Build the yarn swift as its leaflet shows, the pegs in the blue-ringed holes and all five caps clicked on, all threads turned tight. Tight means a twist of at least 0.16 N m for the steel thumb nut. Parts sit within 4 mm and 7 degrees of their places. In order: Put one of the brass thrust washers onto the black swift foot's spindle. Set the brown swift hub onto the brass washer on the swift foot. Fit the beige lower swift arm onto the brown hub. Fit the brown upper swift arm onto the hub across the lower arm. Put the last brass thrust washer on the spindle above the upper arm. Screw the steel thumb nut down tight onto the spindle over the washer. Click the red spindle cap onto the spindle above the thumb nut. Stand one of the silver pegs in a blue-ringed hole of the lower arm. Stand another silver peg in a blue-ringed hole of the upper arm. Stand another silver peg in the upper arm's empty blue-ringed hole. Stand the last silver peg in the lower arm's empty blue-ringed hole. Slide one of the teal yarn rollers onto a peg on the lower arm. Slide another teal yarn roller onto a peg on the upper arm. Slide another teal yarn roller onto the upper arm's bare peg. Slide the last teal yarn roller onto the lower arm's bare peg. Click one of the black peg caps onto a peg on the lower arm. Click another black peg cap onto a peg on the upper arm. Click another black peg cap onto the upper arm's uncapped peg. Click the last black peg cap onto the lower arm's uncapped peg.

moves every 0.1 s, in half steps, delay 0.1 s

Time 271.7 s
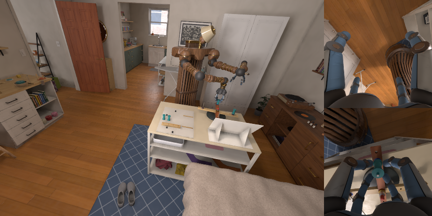C532 R709712651501600499530499405048t500466679i534500679m500533679r466500679e617623608 L816680758500600500505500400196t500610679i610500679m500390679r390500679e761621665

R499468496
R489450491e490450496
R472440486e473442490
R445448473e443446488
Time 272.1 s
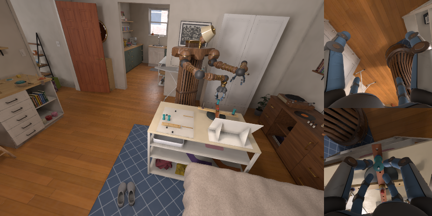C532 R707701650501600499530499405048t500466679i534500679m500534679r466500679e613616607 L816680758500600500505500400196t500610679i610500679m500390679r390500679e761620665

R420466461e412456485
R406480456e398464488
R401490454501498501500e393468494
R403498453e390472499
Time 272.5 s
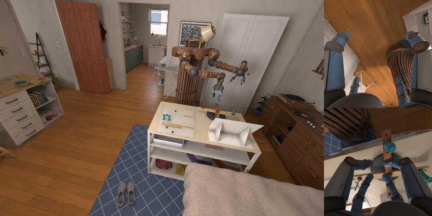C532 R687695642502600499531498405048t500466679i534500679m500534679r466500679e591611604 L816679757500600500505500400196t500610679i610500679m500390679r390500679e761621665

R404504454501498501500e391476506
R404504454500496503500e394474512
R401508454e388476518
R403508453501498501500e385476526
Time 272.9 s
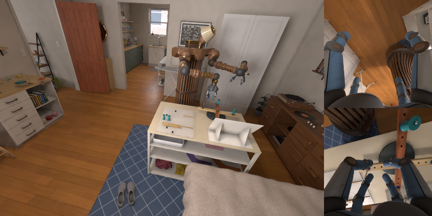C532 R665696632501600499533499406048t500466679i534500679m500534679r466500679e567610607 L816680758500600500505500400196t500610679i610500679m500390679r390500679e761621665

R403508453501496501500e385476532
R401510454501496501500e385476540
R403508453e391474546
R404512454501496501500e391478552
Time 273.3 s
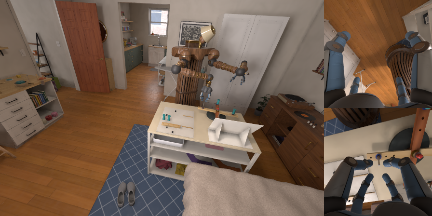C532 R644697623501600500535499406048t500466679i534500679m500534679r466500679e543608614 L815680758500600500505500400196t500610679i610500679m500390679r390500679e761621665

R406508453e396474557
R404510454500496503500e394476563
R403508453e396476569
R403508453499498501500e403474573
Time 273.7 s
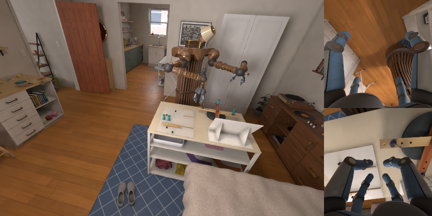C532 R622698613501600500538499408048t500466679i534500679m500534679r466500679e524607625 L815679758500600500505500400196t500610679i610500679m500390679r390500679e761621665

R404510454500496500500e412476576
R404510454501496501500e416476577
R403508453e419478580
R404508454499498501500e423478582
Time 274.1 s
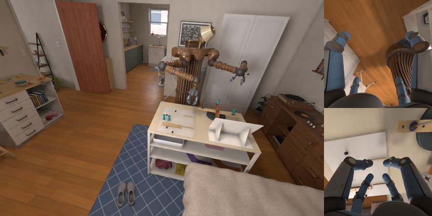C532 R600700604501600500541500409048t500466679i534500679m500534679r466500679e510606637 L815679757500600500505500400196t500610679i610500679m500390679r390500679e761621665

R404510454499496501500e429480582
R404510454500496503500e439480577
R403510453501496501500e442482577
R403510453e446482576
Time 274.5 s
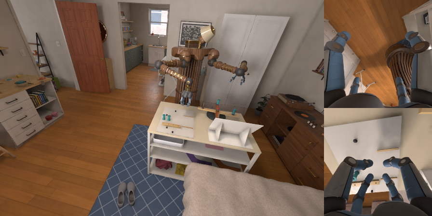C532 R579701594501600501544500410048t500466679i534500679m500534679r466500679e501606648 L815679758500600500505500400196t500610679i610500679m500390679r390500679e761621665

R403512453499498501500e449484573
R404516454e454488570
R406518456
R408522456
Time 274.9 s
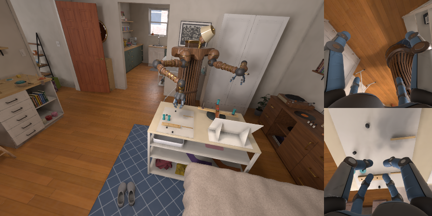C532 R558704585501600501545500411048t500466679i534500679m500534679r466500679e495608655 L815679758500600500505500400196t500610679i610500679m500390679r390500679e761621665

R411524456499498501500e466496556
R422534461
R434542467
R455550477
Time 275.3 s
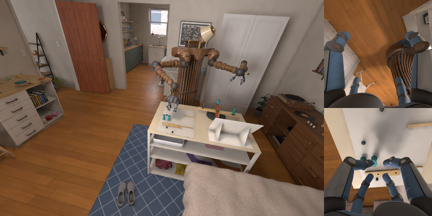C532 R540711577501600501546500411048t500466679i534500679m500534679r466500679e493613658 L815679757500600500505500400196t500610679i610500679m500390679r390500679e761621665

R475550486e479508535
R492544491e480502534
R500536494e480496534
R503526497e479494535
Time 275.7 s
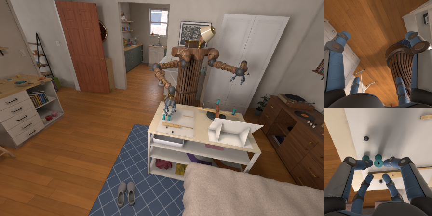C532 R536720575501600500546500411048t500466679i534500679m500534679r466500679e494618657 L815679757500600500505500400196t500610679i610500679m500390679r390500679e761621665

R501516499e479490535
R501512499e479490535
hold
hold
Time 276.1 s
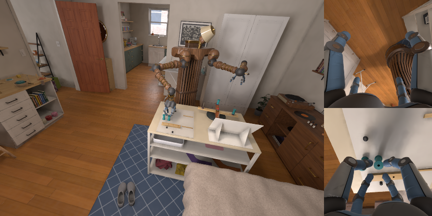C532 R536723576500600500546500411048t500466679i534500679m500534679r466500679e494619657 L815679757500600500505500400196t500610679i610500679m500390679r390500679e761621665

hold
R501502496
hold
R503504497
R503512497
R503524494
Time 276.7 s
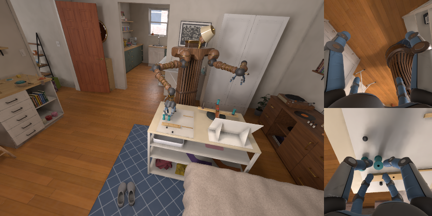C532 R537724575500600500546500411048t500466679i534500679m500534679r466500679e494620657 L815679757500600500505500400196t500610679i610500679m500390679r390500679e761621665

R504532493
R504536496
R503532497
R500526497
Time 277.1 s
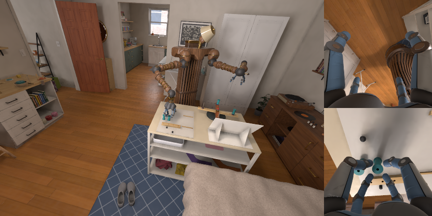C532 R537730575500600500546500411048t500466679i534500679m500534679r466500679e495624656 L815679757500600500505500400196t500610679i610500679m500390679r390500679e761621665

R500522497
R501518499
R503514497
R501510496
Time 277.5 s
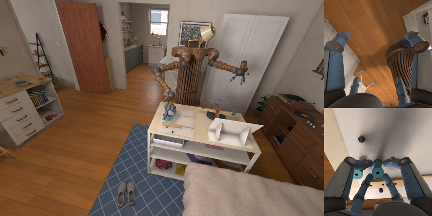C532 R537734575500600500546500411048t500466679i534500679m500534679r466500679e496627655 L815679757500600500505500400196t500610679i610500679m500390679r390500679e761621665

hold
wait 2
Rt500506500i496500500m500495500r505500500
hold
Rt500506500i496500500m500494500r505500500
